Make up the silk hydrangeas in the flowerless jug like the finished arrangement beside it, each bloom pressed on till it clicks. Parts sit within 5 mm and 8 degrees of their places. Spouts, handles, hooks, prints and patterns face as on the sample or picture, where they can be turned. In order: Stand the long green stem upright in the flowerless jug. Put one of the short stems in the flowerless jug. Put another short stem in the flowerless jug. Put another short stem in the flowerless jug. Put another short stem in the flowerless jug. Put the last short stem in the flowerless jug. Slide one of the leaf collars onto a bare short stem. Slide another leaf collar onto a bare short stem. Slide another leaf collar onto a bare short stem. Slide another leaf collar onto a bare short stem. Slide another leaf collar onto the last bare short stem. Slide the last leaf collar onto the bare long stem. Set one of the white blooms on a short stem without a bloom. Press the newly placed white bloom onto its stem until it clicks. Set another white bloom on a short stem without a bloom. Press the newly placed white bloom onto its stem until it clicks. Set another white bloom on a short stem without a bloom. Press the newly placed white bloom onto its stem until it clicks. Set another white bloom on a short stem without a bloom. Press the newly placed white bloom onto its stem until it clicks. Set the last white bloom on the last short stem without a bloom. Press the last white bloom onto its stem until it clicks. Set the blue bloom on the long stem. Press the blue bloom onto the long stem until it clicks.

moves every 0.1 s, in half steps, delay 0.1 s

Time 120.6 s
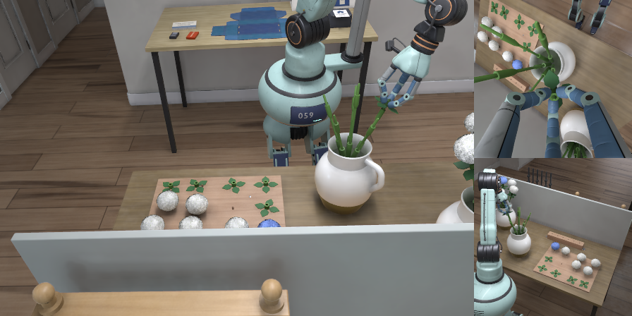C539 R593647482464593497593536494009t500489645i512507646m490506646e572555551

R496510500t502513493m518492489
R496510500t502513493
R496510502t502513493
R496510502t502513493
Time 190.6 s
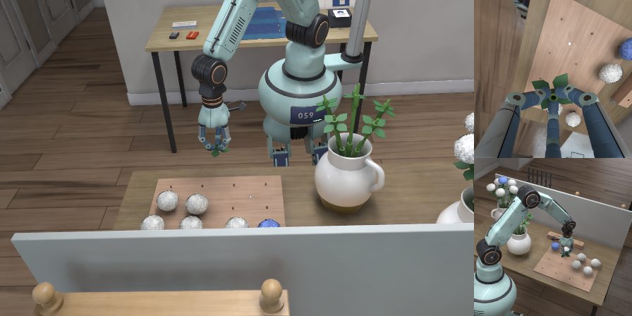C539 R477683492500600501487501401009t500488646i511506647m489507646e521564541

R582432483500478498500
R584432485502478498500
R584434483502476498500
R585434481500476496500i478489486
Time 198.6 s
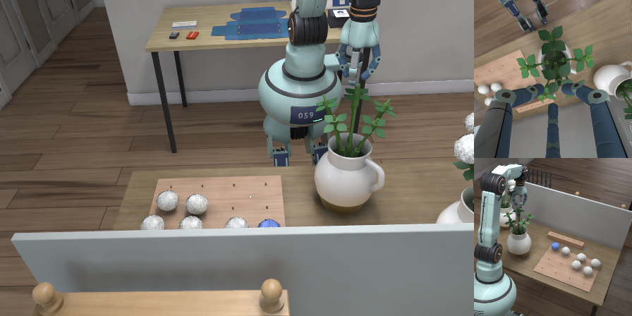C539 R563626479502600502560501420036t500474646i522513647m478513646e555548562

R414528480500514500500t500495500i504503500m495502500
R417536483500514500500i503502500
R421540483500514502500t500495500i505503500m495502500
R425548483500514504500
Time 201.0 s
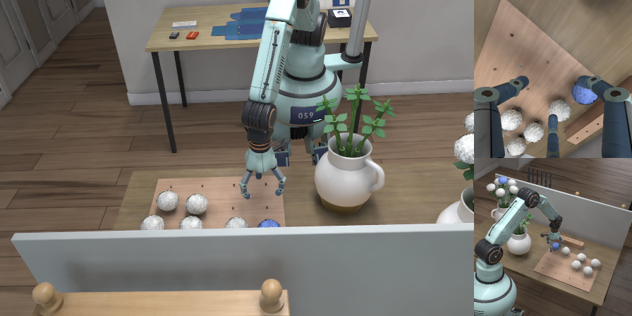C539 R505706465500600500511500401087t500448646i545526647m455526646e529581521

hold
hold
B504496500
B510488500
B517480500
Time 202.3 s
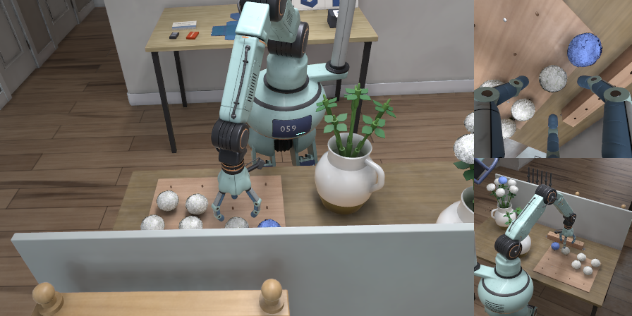C539 R486706443500600500511500401087t500448646i545526647m455526646e509581499

hold
hold
hold
hold
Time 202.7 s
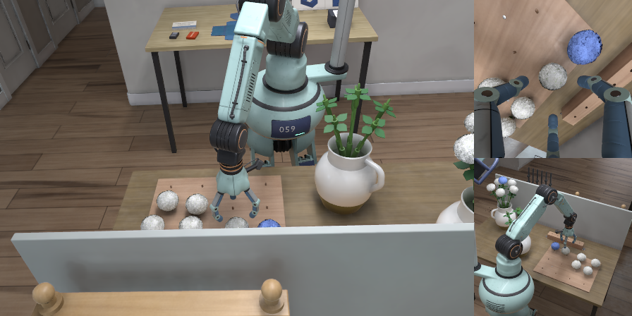C539 R486706444500600500511500401087t500448646i545526647m455526646e510581499

hold
hold
R500504500500510500500
R500508498500522500500
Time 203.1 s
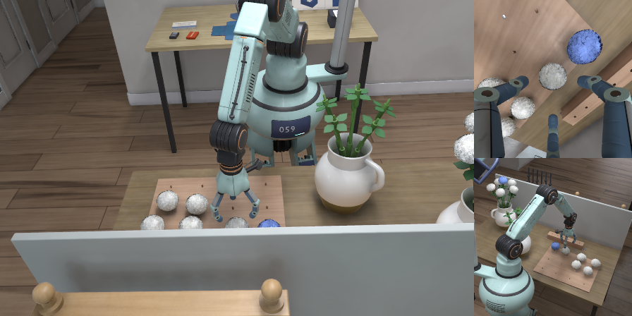C539 R486706444500600500510500401087t500448646i545526647m455526646e509581499

R502518496500528500500
R502526496500530500500
R500528498500520500500
R500526500500508500500
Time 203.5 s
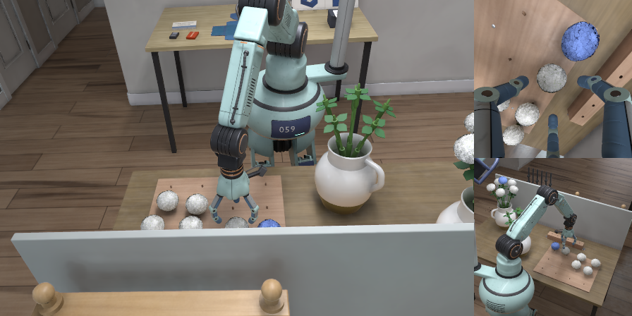C539 R486710443500600500490500401087t500448646i545526647m455526646e509584497

R500516500500502500500
hold
hold
hold
R500506502i500499500
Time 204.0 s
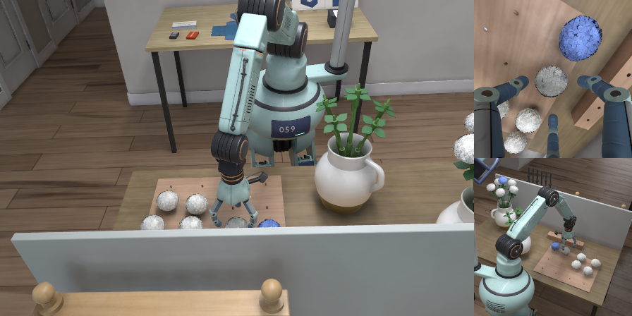C539 R486713443500600500488500401087t500448646i545526647m455526646e509586496

R502516504t500501500m501500500
R501528506t500504500i495497500m505497500
R499536506i496498500m504498500
R500540504i496498500m504497500
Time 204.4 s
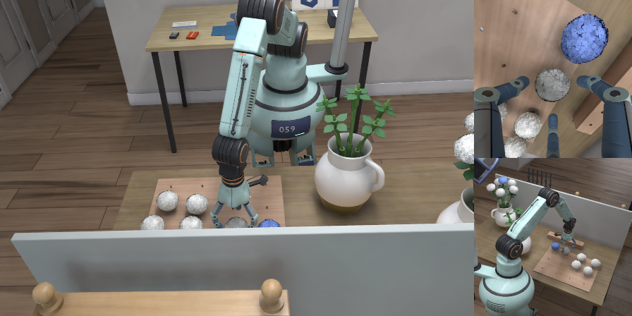C539 R486719444500600501488501401081t500451646i542524647m458524646e508589494

R500538500498500500500t500502500m501499500
R500530500t500504500i495498499m505497500
R500518500t500500501i499500500m501500500
R500508500t500501500m499500500
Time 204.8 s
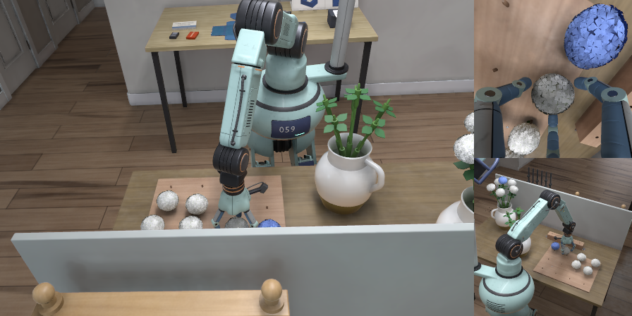C539 R486725444500600500488500401074t500454647i539523646m462522646e507593492

R500502500t500499500m498501500
hold
Rt500505500i496497500m504498500
R500500500
Rt500505500i496497500
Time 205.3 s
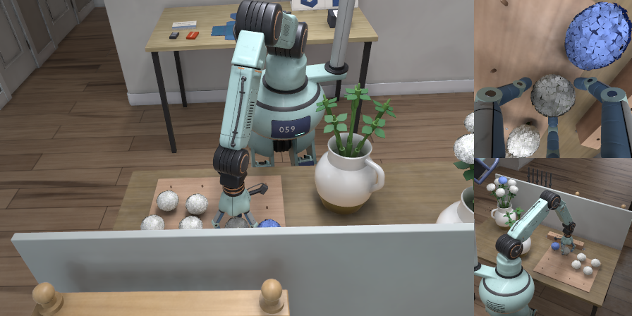C539 R486725444500600500488500401073t500456647i538522647m461522646e507593492

Rt500505500i495497500m504498500
Rt500501500i499500500m504498500
Rt500503499i496498499
Rt500506499i492495498m507495499
Rt500507498i490494497m508495498
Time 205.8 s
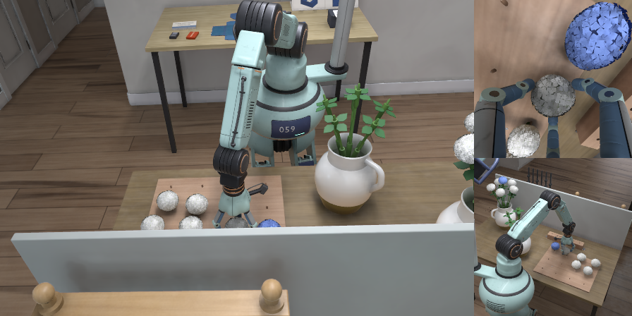C539 R486725444500600500488500401067t500459647i536521647m464521647e507593492

Ri491495498
hold
hold
hold
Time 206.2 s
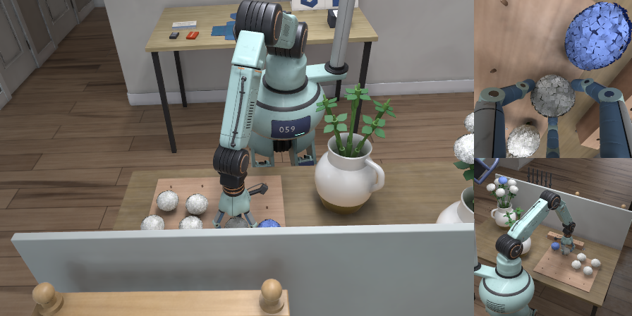C539 R486725444500600500488500401066t500459646i535520646m464520646e507593492

R500496500
R500492500
R500482500
R500472500
R500464500
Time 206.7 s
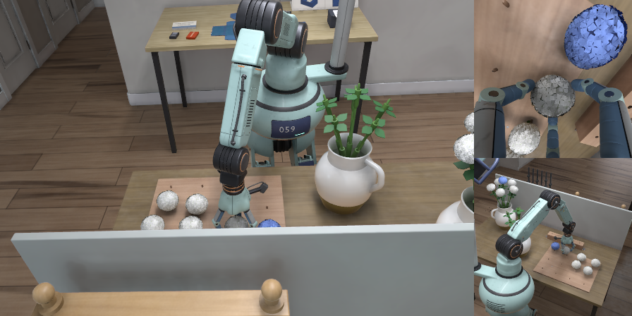C539 R486723444500600500488500401066t500459646i535520646m464520646e507591493

R500460500
R500468502
R500478500
R500488498i493494498m509496498
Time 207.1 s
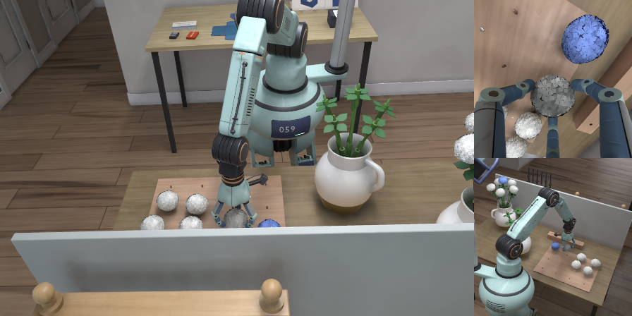C539 R486715444500600500488500401066t500459646i535520646m464520646e508586496

hold
hold
hold
R508490501
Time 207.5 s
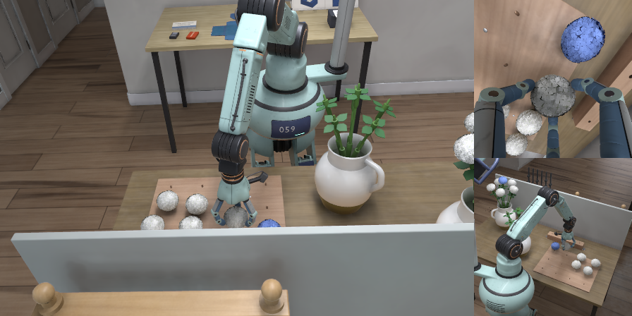C539 R486714444500600500488500401066t500459646i536520646m465521646e508585496

R520478498502500502500
R541458497501500506500
R557440494499502508500
R569426494499502508500
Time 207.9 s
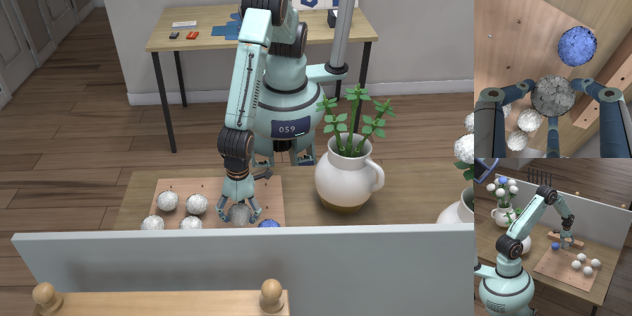C539 R492708444497600500488500401066t500459646i536520646m465521646e515579499

R575422494501500508500i491496498m508495498
R575420494503500508500
R575420492503500508500
R577418493501500508500
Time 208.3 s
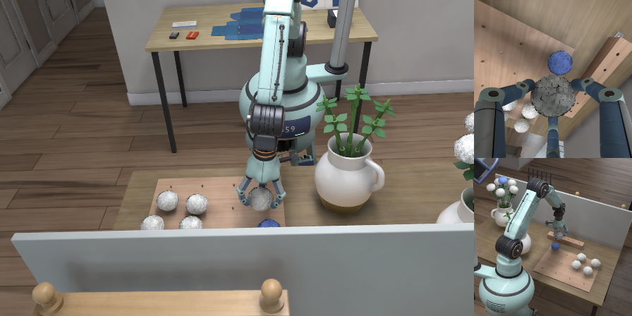C539 R508690443490600500487499401066t500459646i535520646m465520646e526569506

R577418493501500508500
R577420495501500508500
R577420495501500508500
R577420497501500508500
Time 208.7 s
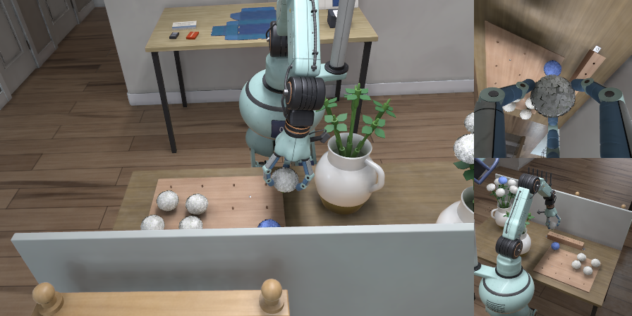C539 R525672441484599501488499401066t500459646i535520646m465520646e535562514

R576424501499500506500
R580424505499500506500
R581424511499500506500
R583428515498498504500
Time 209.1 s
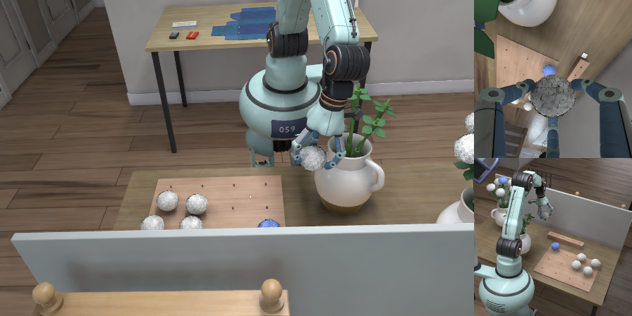C539 R542655442478598500488497401066t500459646i535520646m464520646e542558521

R584430520498498502500i492495499
R584432526496498502500
R583434530
R584440536496498500500
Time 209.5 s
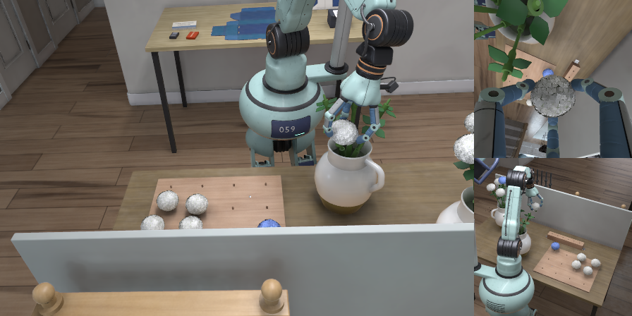C539 R560640447476597497489494401066t500459646i535520646m465520646e546554528

R584444540496498502500
R584454554498498504500
R581468566501500506500
R576484577503502510500
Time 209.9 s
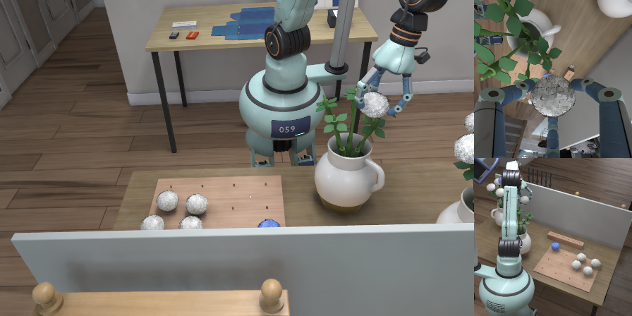C539 R578629458474596494491491401066t500459646i535520647m465520646e550552535

R569496582503502512500
R563502584503504510500
R554506577503504510500
R531514548503502506500
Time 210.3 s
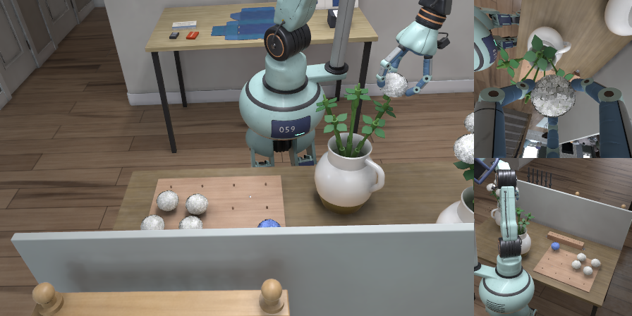C539 R592628475465594495490491401066t500459646i535520647m465520646e555551539

R511520523
R499514508
R498504502502500500500
hold
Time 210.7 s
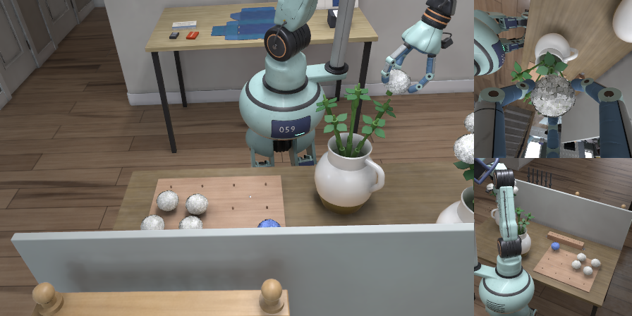C539 R595630480463593497489492401066t500459646i535520647m465520646e556551539

hold
hold
R502502500
R504504502
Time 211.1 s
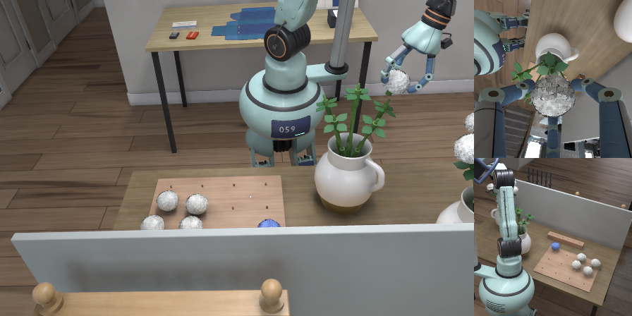C539 R595631480463593497489493401066t500459646i535520647m465520646e556552539

R506506503
R506506505498500502500
R507506505
R507508505
